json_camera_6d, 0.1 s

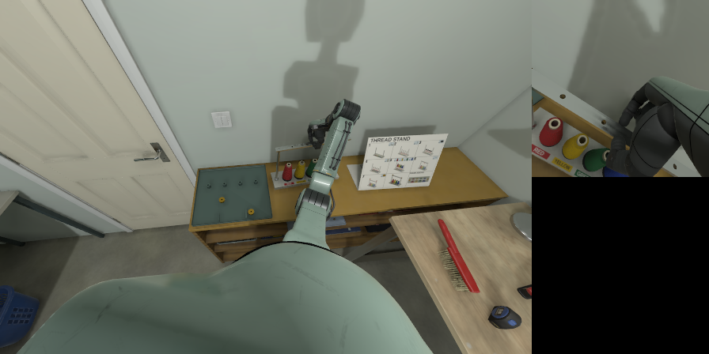R 228 -159 857, -2 66 75, -20 -74 64, 9, tips 23 36 129, 24 73 131, 8 54 76, -13 52 68. Base. Head 24 54. Camera 865, 0 -59 -81
{"arm": {"position": [0.228, -0.159, 0.857], "rotation": [-0.980, 0.134, -0.146, -0.197, -0.739, 0.645], "gripper": 0.009, "thumb": [0.023, 0.036, 0.129], "index": [0.024, 0.073, 0.131], "middle": [0.008, 0.054, 0.076], "ring": [-0.013, 0.052, 0.068]}, "base": [0.000, 0.000, 0.000], "head": [0.420, 0.937]}

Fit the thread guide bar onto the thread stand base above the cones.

{"arm": {"position": [0.228, -0.156, 0.860], "rotation": [-0.980, 0.135, -0.145, -0.197, -0.736, 0.647], "gripper": 0.000, "thumb": [0.023, 0.046, 0.124], "index": [0.026, 0.062, 0.125], "middle": [0.008, 0.054, 0.077], "ring": [-0.013, 0.052, 0.067]}, "base": [0.000, 0.000, 0.000], "head": [0.420, 0.937]}
